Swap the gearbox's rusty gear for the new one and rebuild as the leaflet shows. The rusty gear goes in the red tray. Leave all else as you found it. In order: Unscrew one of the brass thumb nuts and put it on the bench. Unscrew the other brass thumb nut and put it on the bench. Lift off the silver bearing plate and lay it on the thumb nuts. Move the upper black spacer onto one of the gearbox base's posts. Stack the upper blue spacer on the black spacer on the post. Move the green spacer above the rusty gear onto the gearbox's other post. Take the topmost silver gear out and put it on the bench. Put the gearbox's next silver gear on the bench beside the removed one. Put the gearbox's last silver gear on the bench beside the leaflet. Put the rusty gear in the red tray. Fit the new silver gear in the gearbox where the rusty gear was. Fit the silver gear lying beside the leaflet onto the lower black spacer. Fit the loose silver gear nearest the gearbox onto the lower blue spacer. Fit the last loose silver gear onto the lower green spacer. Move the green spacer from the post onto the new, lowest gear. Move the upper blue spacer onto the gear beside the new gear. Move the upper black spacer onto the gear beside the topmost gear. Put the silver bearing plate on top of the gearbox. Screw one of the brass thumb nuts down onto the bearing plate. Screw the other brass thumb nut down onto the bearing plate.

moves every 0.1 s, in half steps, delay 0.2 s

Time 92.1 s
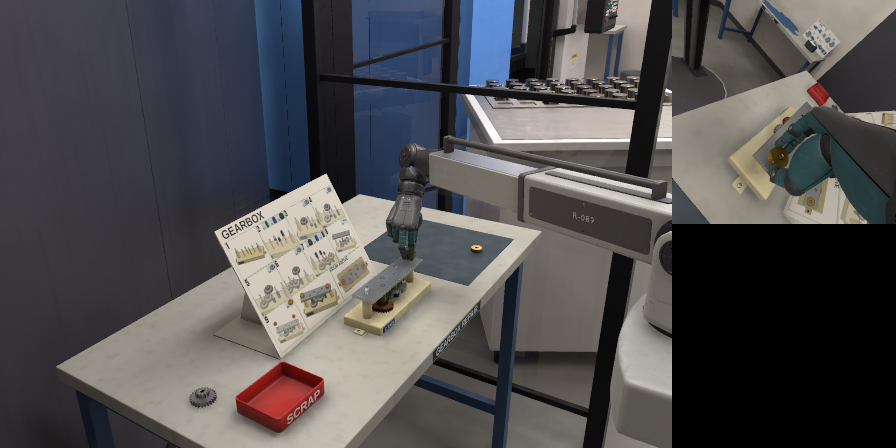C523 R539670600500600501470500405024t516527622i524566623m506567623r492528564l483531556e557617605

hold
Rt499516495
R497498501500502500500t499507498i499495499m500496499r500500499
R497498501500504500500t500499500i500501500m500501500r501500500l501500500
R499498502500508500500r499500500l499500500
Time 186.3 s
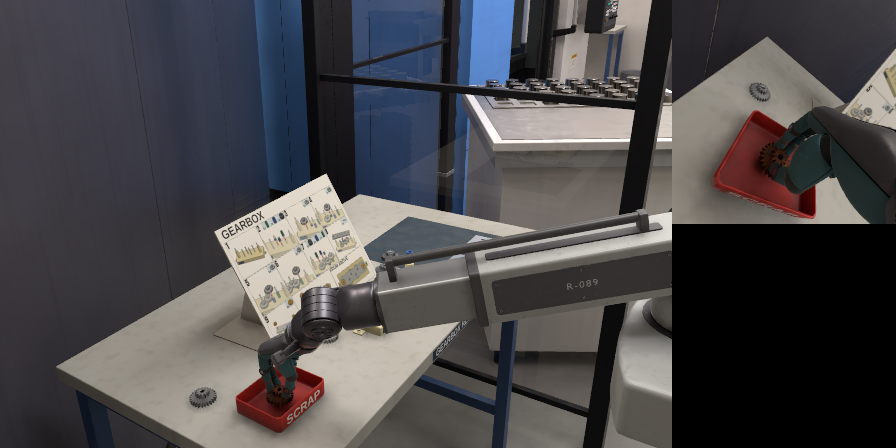C523 R466687493500600500429500571019t515530622i523565623m506564623r492529564l483531556e513631473

R501510503
R501518503
R499514502
hold
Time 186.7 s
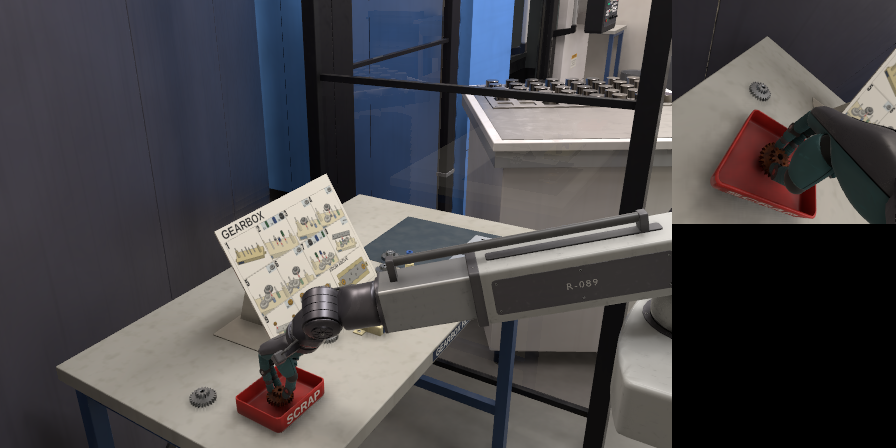C523 R466687493500600500429500571019t516530622i523565623m506564623r492529564l483531556e513631473

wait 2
Rt500506498i500497499m500497499r500500499
Rt500499500i500499500m500499500r500500501
Ri500501500m500501500r499500500
Rr500500499
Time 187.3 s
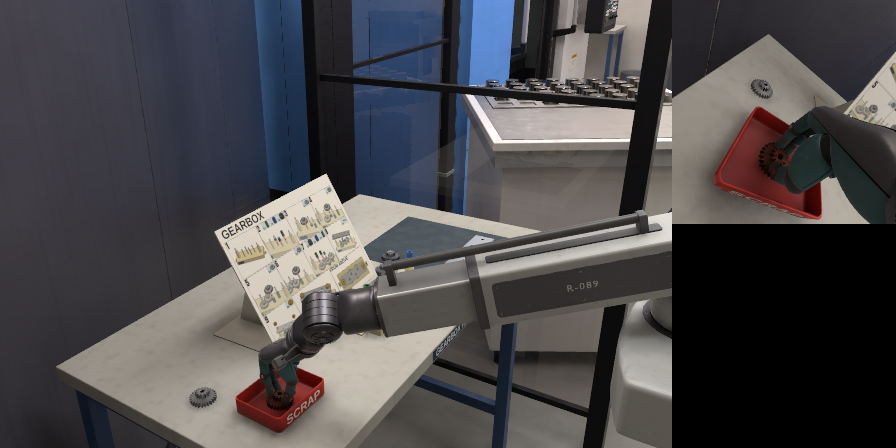C523 R466689493500600500429500571020t516530622i524565623m506564623r492529564l483531556e513633473

Rt500499500i500501500m500501500r500500499
Ri500501500m500502500
Rt500498500i500502500m500503500
Rt500498500
Rm500501500
R501498503i500499500
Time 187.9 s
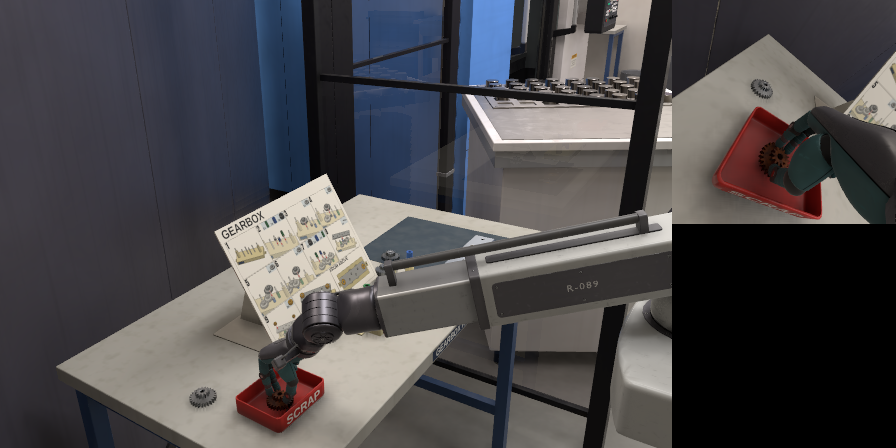C523 R466689493500600500429500571025t516527622i524568623m506567623r492529565l483531556e513633473

R501488503
R499472502m500501500r500500503l500500502
R493452503t499500500i500501500l499500508
R484434504r499501509l499500506
R463432508l499501509
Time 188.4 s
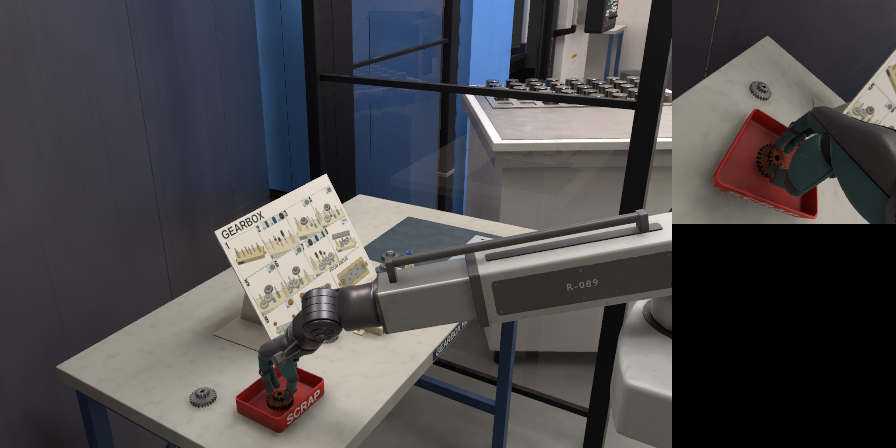C523 R466686493500600500429500571027t516526622i524567623m506568623r492529565l483531557e513631473

R438446510l500501505
R420468513r500502505l500501506
R408484513500498500500r500501503l500501504
R403494514l500501504
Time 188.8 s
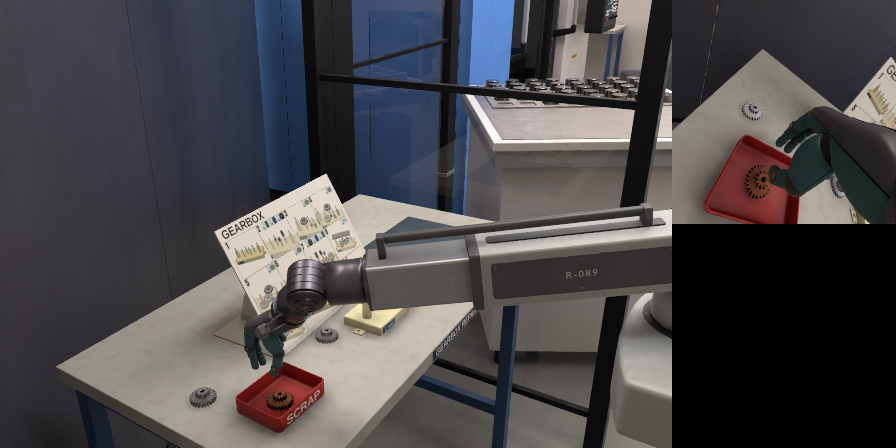C523 R459673494500600500429500571028t515526622i524568623m506569623r492530574l482532566e505620474

R403498514r500500501
R415512514
R430534512
R453546509
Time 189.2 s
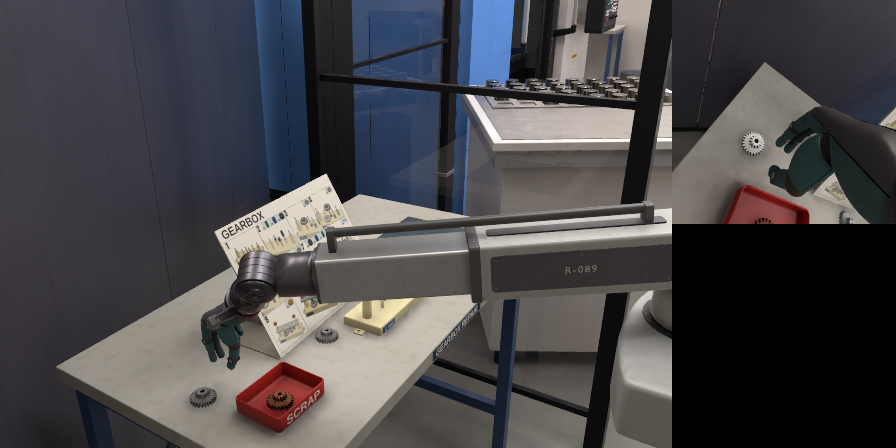C523 R439671496501600500429501570028t515526622i524569623m506569623r492531578l482532570e485618477

R479546504
R498534503
hold
R502502501
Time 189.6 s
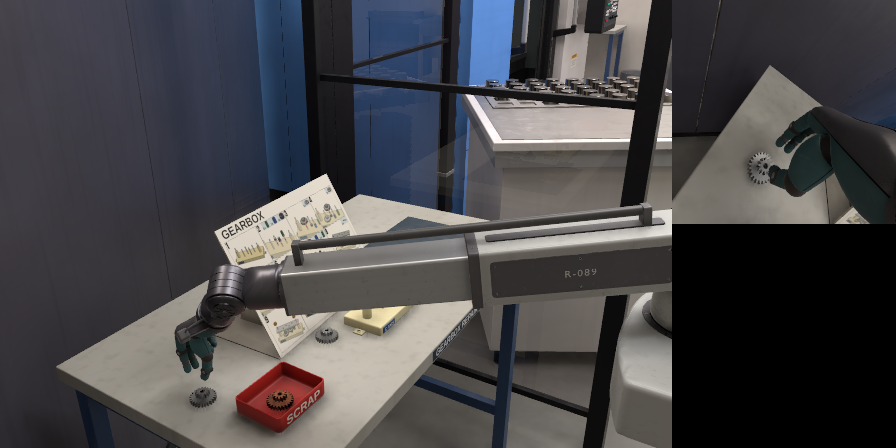C523 R428680498501600500429501570028t515526622i524569623m506569623r492531578l482532570e474626478

hold
hold
R501508503500488500500
R502520504500476500500
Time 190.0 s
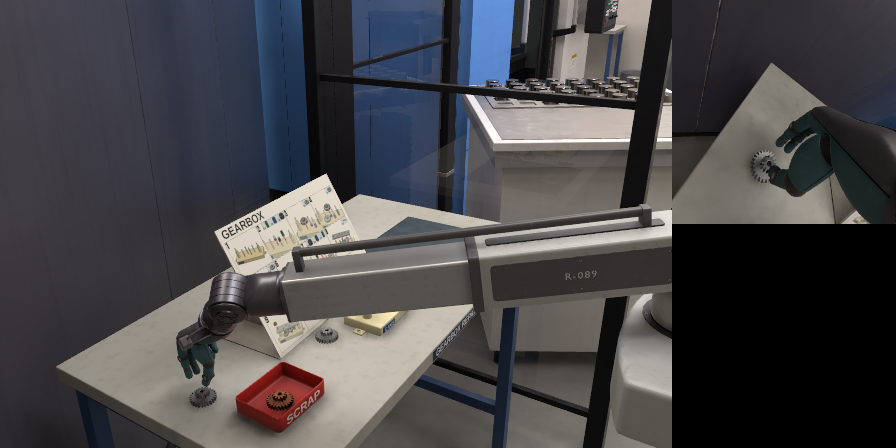C523 R428682498500600500429500570028t515526622i524569623m506569623r492531578l482532570e475627478

R504528505500472500500
R505532503499474502500
R503528502499482502500
R502524501
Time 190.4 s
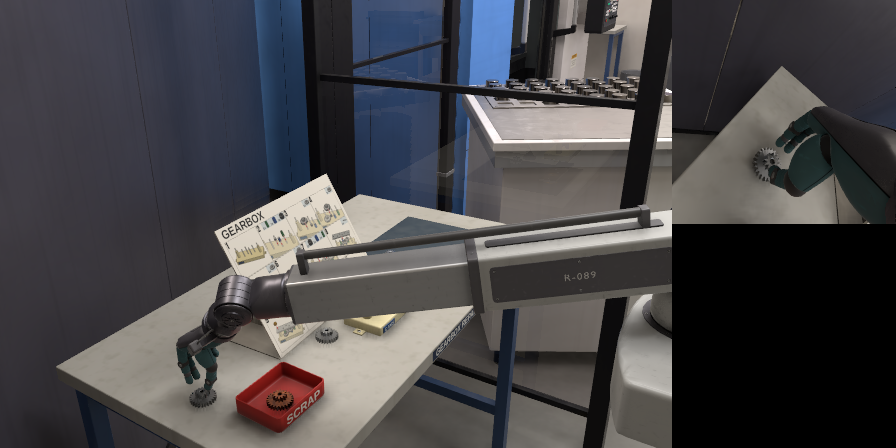C523 R428685498501600500420500560028t515526622i524569623m506569623r492531578l482532570e477631481

R499514502
R501506503
hold
hold
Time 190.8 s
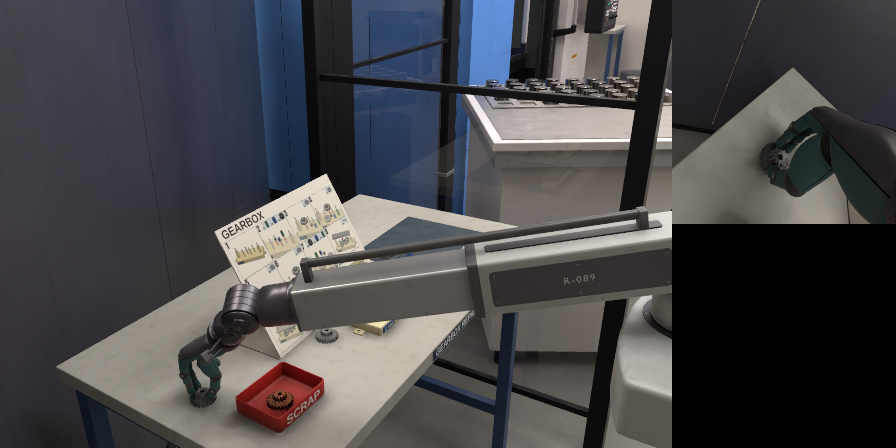C523 R429690498500600500415500553028t515526622i524569623m506569623r492531578l482532570e478635483

Rt500501500i500499500m500498500
Rt500504500i500496500m500495500
hold
Rt500504500i500496500
Ri500499500
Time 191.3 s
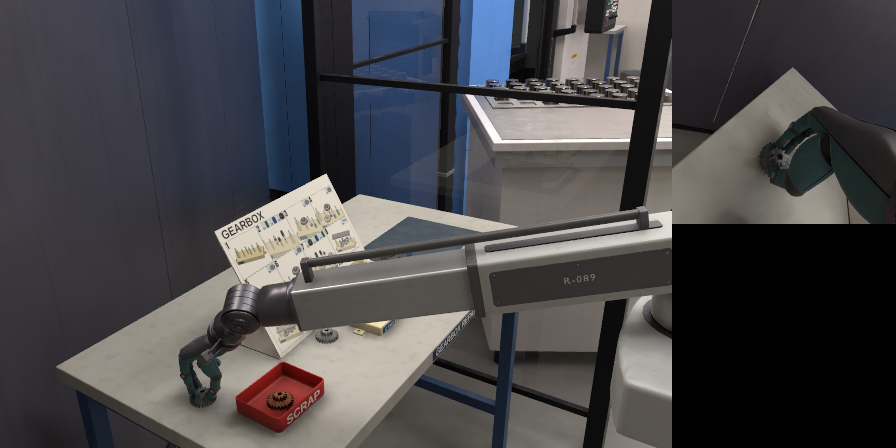C523 R429690498500600500415500553024t515527622i524567623m506566623r492531578l482532570e478635483

Rt500507498i499497499m500496498r500500497l501499498
Rt501512496i499495499m500494498r500499496l501499496
Rt501513496i499494499r500499496l502499496
Rt501513496i499493499m500493498r500499496l502499496
Rr500499496l502500496
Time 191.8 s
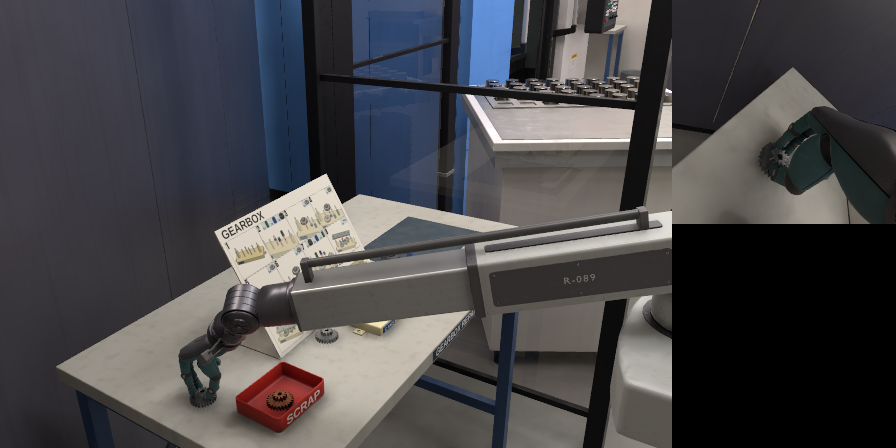C523 R429690498500600500415500553020t516530621i524565623m506564623r492531576l482532567e478635483

Rr500499496l501499496
Rr500499496l501499496
Rr500499496l500499496
hold
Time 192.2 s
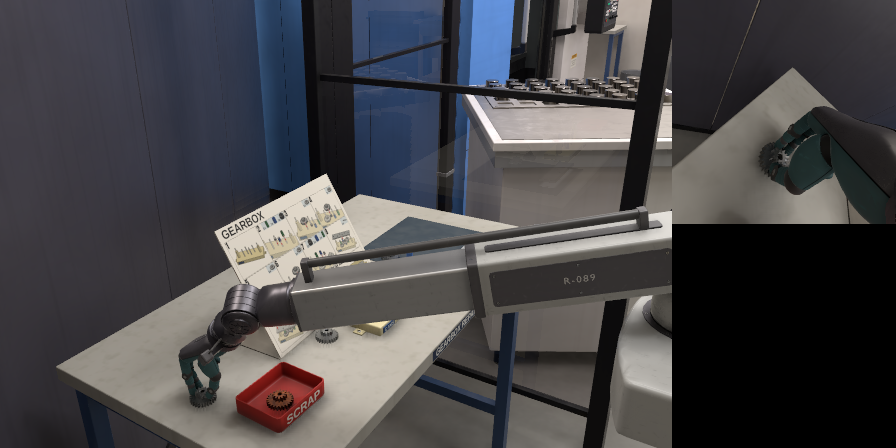C523 R429690498500600500415500553019t516530622i524564623m506564623r492529572l484531562e478635483

Rr500499496
Rr500499496l500501499
hold
hold
Rr500500497l500501499
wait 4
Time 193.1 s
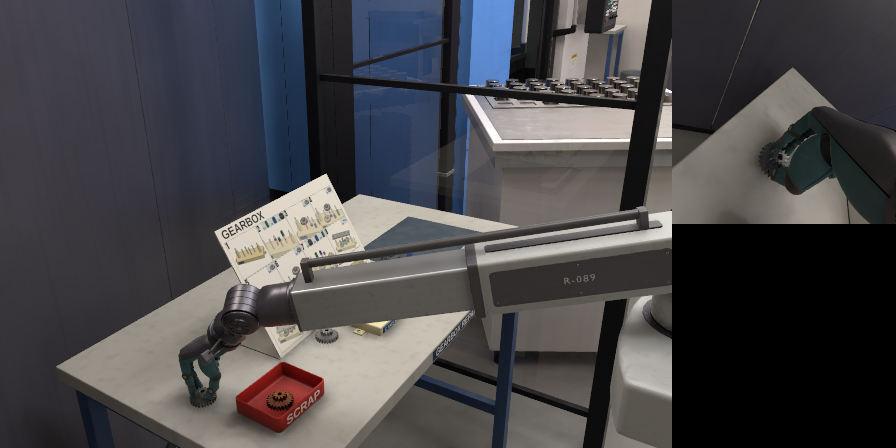C523 R429690498500600500415500553019t516530622i524564623m506564623r492528564l483531556e478635483

R499498502
R499488502
R499474502
R502464501
R502462501
R501464503
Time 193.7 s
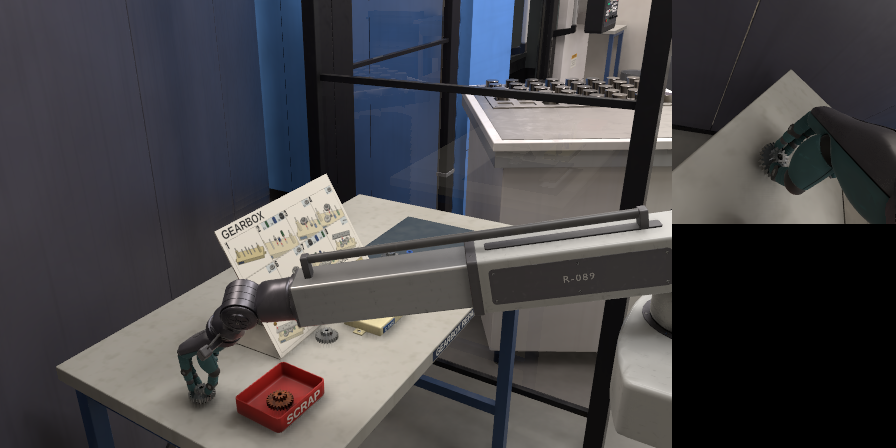C523 R428687498500600500415500553019t516530622i524564623m506564623r492528564l483531556e478633483

R501468503
R501480503
hold
hold
